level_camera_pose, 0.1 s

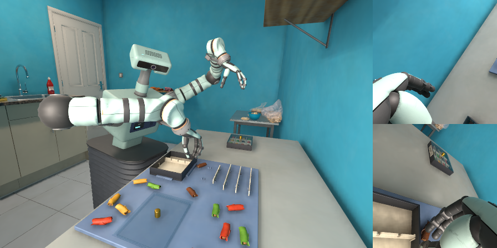R 23 265 614, -1 100 0, 84 0 54, 13, tips 12 26 105, 18 52 106, 3 52 106. L 209 26 846, 0 100 0, -82 0 57, 81, tips 13 10 103, 18 -89 104, 3 -90 105. Camera 329, 0 24 97, 100 -2 0
R506566404499600500584500554013t500500500i500500500m500500500 L552507462500600500418500557081t500500500i500500500m500500500

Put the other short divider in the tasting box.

R509566401500600500592500540013t500501500m500499500
